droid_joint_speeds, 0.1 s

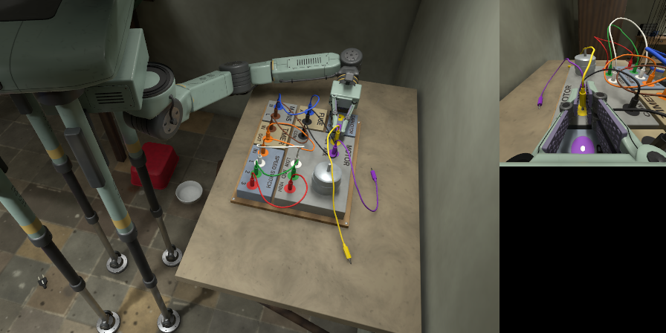R joints -57 72 72 71 35 103 83, 719 24 88, -33 -92 -23, -94 34 0, 11. Torso joints 603. Base. Camera 405 -749 845, 5 65 -76, 100 -8 0

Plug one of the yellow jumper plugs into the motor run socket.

[0.02, -0.03, 0.01, -0.05, 0.04, 0.02, 0.05, 1.00, 0.000, 0.000, 0.000, 0.00]
